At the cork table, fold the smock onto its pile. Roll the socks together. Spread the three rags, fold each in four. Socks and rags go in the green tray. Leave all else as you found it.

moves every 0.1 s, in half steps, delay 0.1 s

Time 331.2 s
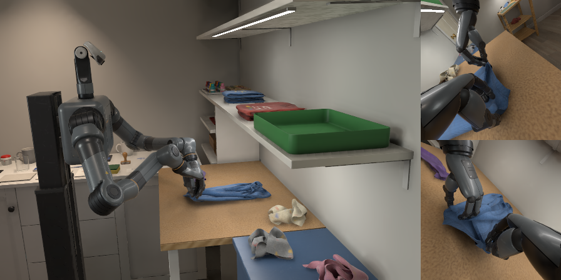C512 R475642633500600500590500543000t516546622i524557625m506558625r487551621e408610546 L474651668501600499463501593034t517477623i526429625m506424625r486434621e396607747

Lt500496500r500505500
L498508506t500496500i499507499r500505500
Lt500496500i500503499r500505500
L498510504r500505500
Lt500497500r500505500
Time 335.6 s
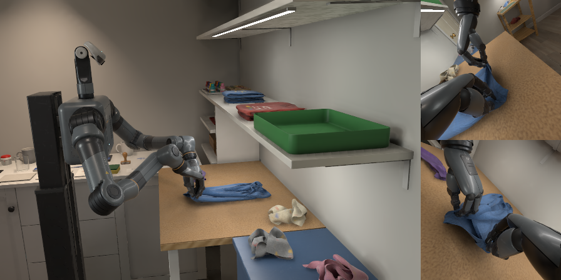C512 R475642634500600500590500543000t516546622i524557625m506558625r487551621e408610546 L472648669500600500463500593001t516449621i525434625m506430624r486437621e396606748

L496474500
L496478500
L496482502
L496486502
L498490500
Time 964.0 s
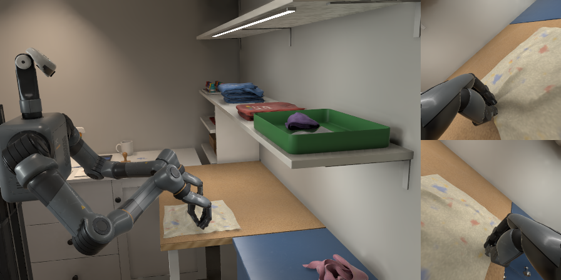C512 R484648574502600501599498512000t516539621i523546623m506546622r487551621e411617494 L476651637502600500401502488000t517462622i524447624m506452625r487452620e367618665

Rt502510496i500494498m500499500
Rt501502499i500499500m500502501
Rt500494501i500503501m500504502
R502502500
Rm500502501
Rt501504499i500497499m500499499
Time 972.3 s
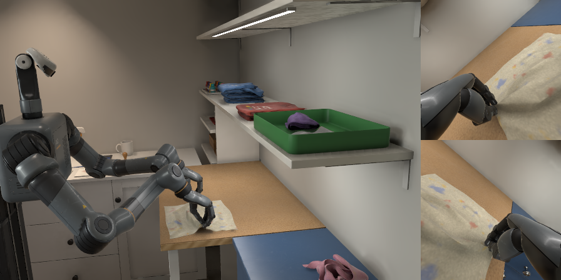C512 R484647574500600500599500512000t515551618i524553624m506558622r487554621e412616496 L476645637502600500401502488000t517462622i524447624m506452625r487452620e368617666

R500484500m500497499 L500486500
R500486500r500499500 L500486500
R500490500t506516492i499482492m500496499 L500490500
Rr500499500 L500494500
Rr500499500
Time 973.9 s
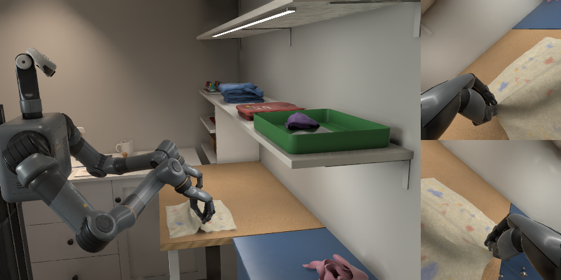C512 R484643574500600500599500512000t515551619i524553625m506558623r487552621e413615496 L476642637502600500401502488000t517462622i524447624m506452625r487452620e369616667

Rt501491502i500498500m500503501
hold
Ri500499500
Rt500494502i500501501m500497501
Ri500501500m500496500
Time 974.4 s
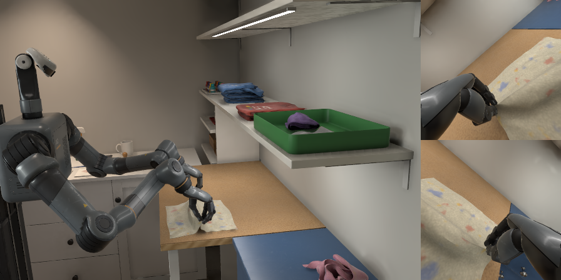C512 R484643574500600500599500512000t515542621i524553625m506561624r487552621e413615496 L476642637502600500401502488000t517462622i524447624m506452625r487452620e369616667

Rt500497501m500495500
Rt501500501i500499500m500494500
Rm500495500
Rm500495500
Rt501503500
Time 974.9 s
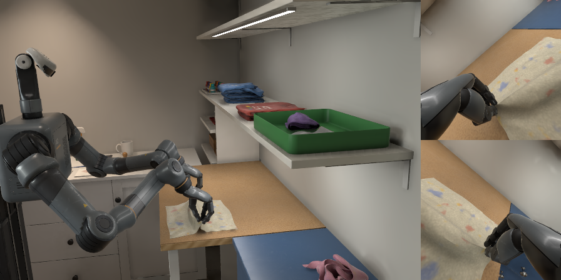C512 R484643574500600500599500512000t515538623i524552625m506554625r487552621e413615496 L476642637502600500401502488000t517462622i524447624m506452625r487452620e369616667

hold
Ri500498499m500499499
Rt502512496i499491496m500496498
Rt504523490i499485493m500493496
Rt503520491i499487494
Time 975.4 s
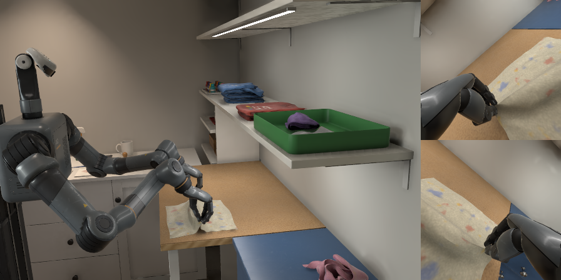C512 R484643574500600500599500512000t516541623i524551625m506551624r487552621e413615496 L476642637502600500401502488000t517462622i524447624m506452625r487452620e369616667

Rt503511496i499492497m500497498
Rt501501499i500498499m500499500
Rt501498500i500499500m500500501
Ri500499499m500499500
Ri500499500m500500499
Rm500500499
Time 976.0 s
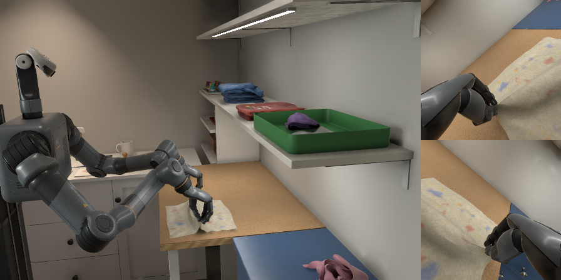C512 R484643574500600500599500512000t516540622i524551625m506551625r487552621e413615496 L476642637502600500401502488000t517462622i524447624m506452625r487452620e369616667

Rt500500499i500500499m500501500r500501500
Rt500493500i501510502m500508501r499508501
Rt500483501i502517502m500521503r499514501
Rt500478501i502523500m500522501r498517500
Rm500515499r498518499
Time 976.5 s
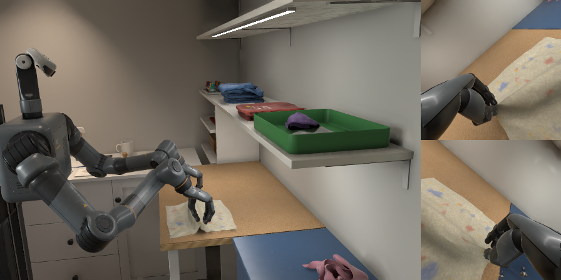C512 R484643574500600500599500512018t516530623i525563627m506564626r486561622e413615496 L476642637502600500401502488000t517462622i524447624m506452625r487452620e369616667

Rm500508498
Rt501498500
Rr500502500
hold
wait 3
R500504500
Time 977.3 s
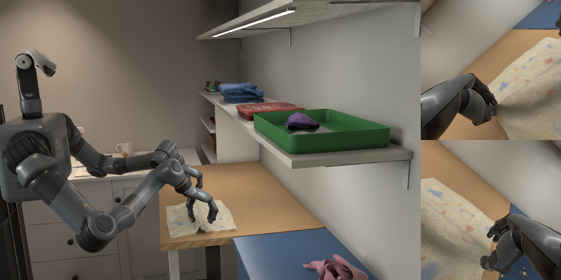C512 R484643574500600500599500512042t517518623i526576625m506576624r485576621e413615496 L476642637502600500401502488000t517462622i524447624m506452625r487452620e369616667

R500508500
R500512500
R502516500
R502518498
R502516498
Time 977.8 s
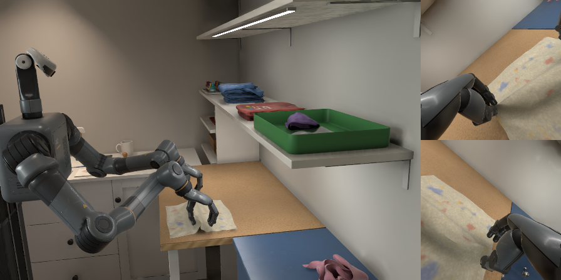C512 R485646574500600500599500512042t517518623i526576625m506576624r485576621e412616496 L476642637502600500401502488000t517462622i524447624m506452625r487452620e369616667

R502516498500500498500
R502516500
R500514500
R500510500
hold
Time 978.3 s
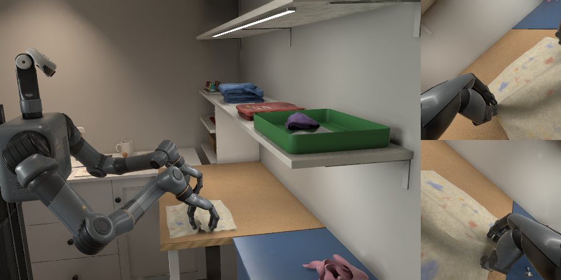C512 R485651574501600500599499512042t517518623i526576625m506576624r485576621e411617496 L476642637502600500401502488000t517462622i524447624m506452625r487452620e369616667

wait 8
R500502500
hold
R498504500
hold
R500502500
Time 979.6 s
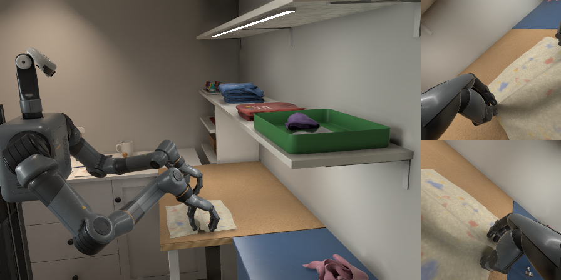C512 R485651574501600500599499512042t517518623i526576625m506576624r485576621e411617496 L476642637502600500401502488000t517462622i524447624m506452625r487452620e369616667

R500502500
hold
hold
hold
Rt500499501
R500502500
R500504500
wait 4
Rt500499500
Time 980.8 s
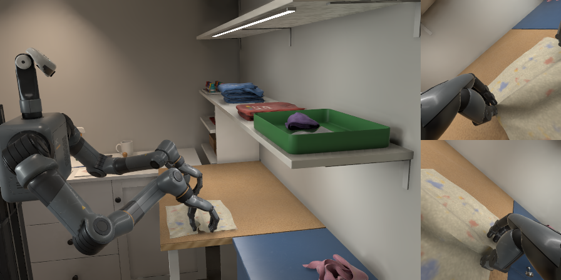C512 R485652574501600500599499512042t517518624i526576625m506576624r485576621e411617496 L476641637502600500401502488000t517462622i524447624m506452625r487452620e369616667

hold
Rt500498500
hold
hold
hold
hold
Rt501498500
hold
hold
R500502500
hold
Rt500498500
hold
hold
hold
hold
Ri500501500
hold
hold
hold
Rt500499500
Ri500501499
hold
Ri500501500
hold
Ri500499501
hold
Rm500501501
hold
hold
hold
Rm500501500
hold
hold
Ri500499499
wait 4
Ri500501501
Rt501499501
hold
hold
hold
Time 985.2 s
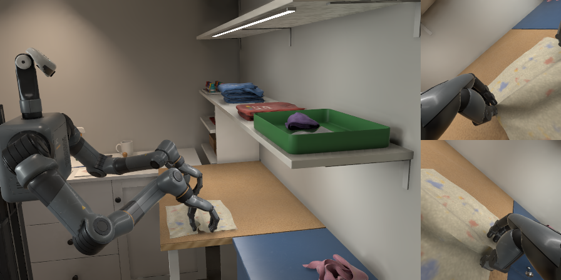C512 R485652574501600500599499512042t517518624i526576625m506576625r485576621e411617496 L476641637502600500401502488000t517462622i524447624m506452625r487452620e369616667

hold
Rt500499500
hold
R500504500500500502500
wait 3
Rt500500499i500499499m500499500
Rt500505500i499494500m500495500r500495500
Ri500495500
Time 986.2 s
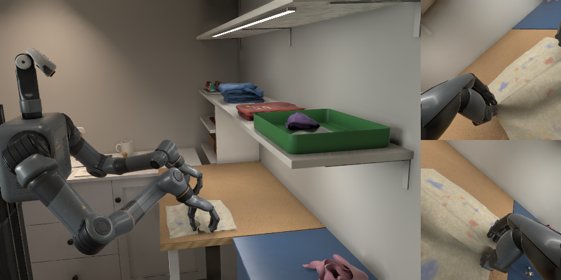C512 R485652574500600500599500512042t517518624i526576624m506576624r485576621e411617496 L476641637502600500401502488000t517462622i524447624m506452625r487452620e369616667

Ri500496500r500495500
Rt500505500i499494500m500495500r500495500
Rt500506500m500495500r500495500
Ri499494500m500495500r500495500
Rt500507500i499493500m500494500r500495500
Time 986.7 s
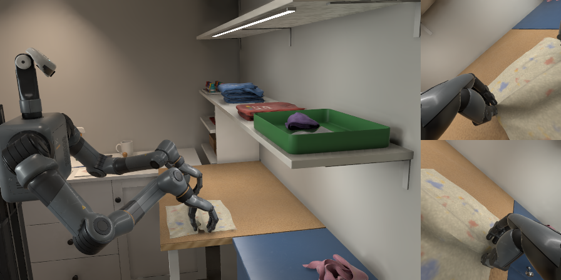C512 R485652574500600500599500512031t517523624i526569625m506570625r486568621e411617496 L476641637502600500401502488000t517462622i524447624m506452625r487452620e369616667

Rt500507499i499493499m500494499r500495500
Rt500508499i499492499m500494500r500495500
Rt500508499i499492499m500495500r500495500
Rt501502499m500495500r500495500
Ri500495500m500494500r500495500
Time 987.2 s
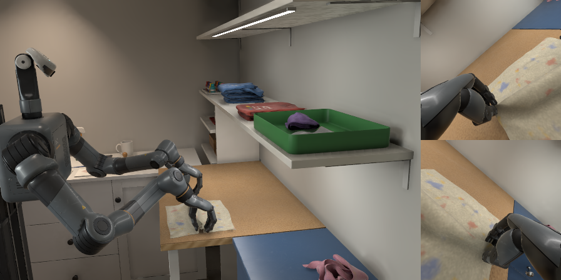C512 R485652574500600500599500512016t516528624i525560625m506562625r486560621e411617496 L476641637502600500401502488000t517462622i524447624m506452625r487452620e369616667

Ri500495500m500494500r500495500
Ri500495500m500499500r500495500
Ri499495500r500495500
Ri499495500r500495500
Ri499494499r500495500
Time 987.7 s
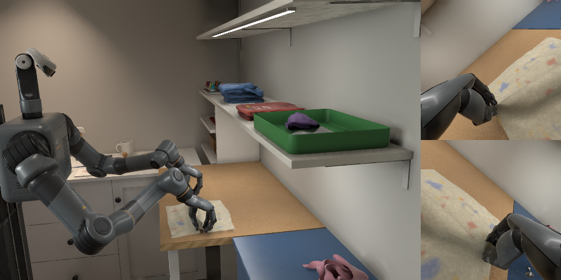C512 R485652574500600500599500512012t517528623i524553625m506560625r487553621e411617496 L476641637502600500401502488000t517462622i524447624m506452625r487452620e369616667

Rt500507499i500495498m500497499r500498500
Rt501519495i499490495m500493497r500499500
R498504498t503529490i499487493m500490496
Rt503528488i499485492m500490496r500499500
Rt504527489i499483493r500498500
